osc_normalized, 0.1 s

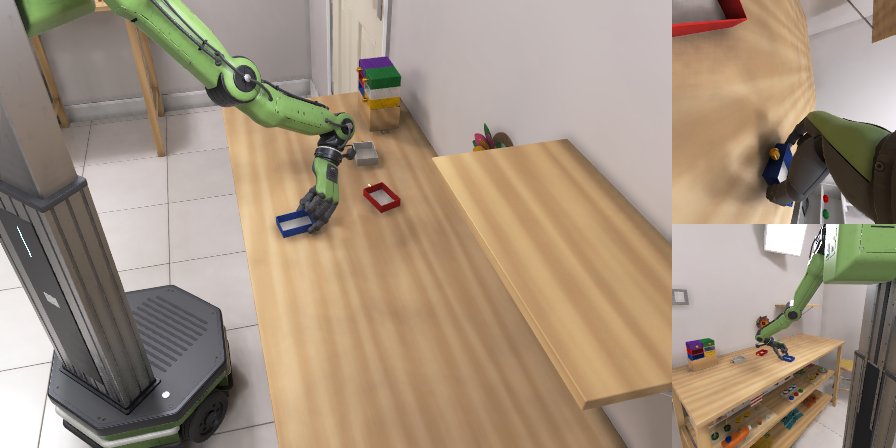R 232 -474 17, -54 39 -75, -59 -81 0, 39, tips 15 10 124, 15 84 125, 6 44 74, -10 40 66. Base. Camera -621 -1091 895, 64 41 -65, 53 -85 -1

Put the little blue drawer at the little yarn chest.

[0.000, 0.000, 0.000, 0.000, 0.000, 0.000, 0.27, 0.000, 0.000, 0.000, 0.000, -0.006, 0.000, 0.000, 0.006, 0.006, 0.000, 0.000, 0.012, 0.000, 0.000, 0.000]
